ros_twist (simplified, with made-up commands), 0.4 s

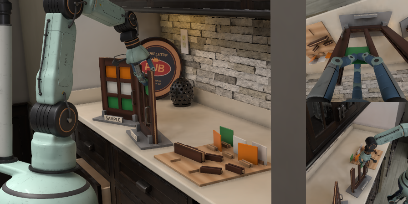R 453 9 252, 22 -16 -96, 91 39 14, 2, tips 0 -7 147, 8 4 147, -10 7 148. Base. Camera -1045 -1320 615, 74 64 -22, 65 -76 -5

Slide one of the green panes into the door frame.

twist: {linear: {x: -0.003, y: 0.001, z: -0.146}, angular: {x: -0.17, y: -0.24, z: 0.01}}
gripper: {position: 0.000}
thumb: {thumb_x: 0.000, thumb_y: 0.000, thumb_z: 0.000}
index: {index_x: 0.000, index_y: -0.004, index_z: -0.002}
middle: {middle_x: 0.003, middle_y: -0.001, middle_z: -0.002}
cmd_vel: {linear: {x: 0.000, y: 0.000}, angular: {z: 0.000}}
